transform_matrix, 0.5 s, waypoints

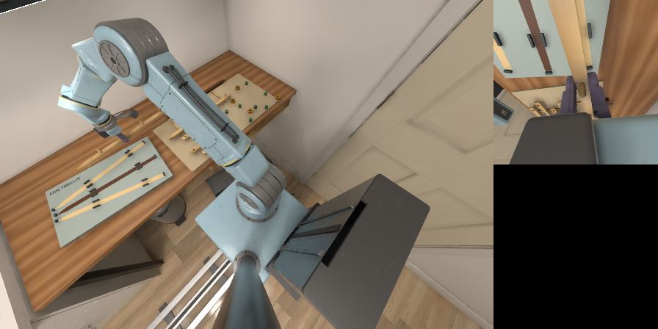R 604 204 994, 0 0 -100, 100 4 0, 17. Base. Camera -17 140 1545, 30 -32 -90, -72 -69 0
matrix: -0.037 0.999 -0.002 0.604 0.999 0.037 0.000 0.204 0.000 -0.002 -1.000 0.994; gripper: 0.017
base: 0.000 0.000 0.000

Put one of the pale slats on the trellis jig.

matrix: -0.059 0.998 0.000 0.608 0.998 0.059 0.002 0.365 0.002 0.000 -1.000 0.978; gripper: 0.000
